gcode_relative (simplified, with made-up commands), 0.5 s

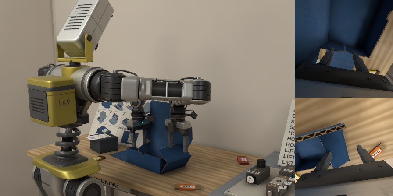R 442 -154 114, 0 0 -100, -4 -100 0, 78. L 454 114 78, 1 0 -100, -100 4 -1, 60. Base. Camera -778 -1269 617, 67 72 -17, 73 -69 -2

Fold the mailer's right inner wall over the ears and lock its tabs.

T1 G91 G1 X1.0 Y42.5 Z-33.1 A-0.2 B-0.2 C0.0 S85.2
T2 G91 G1 X0.0 Y0.0 Z0.0 A0.0 B0.0 C0.0 S60.0
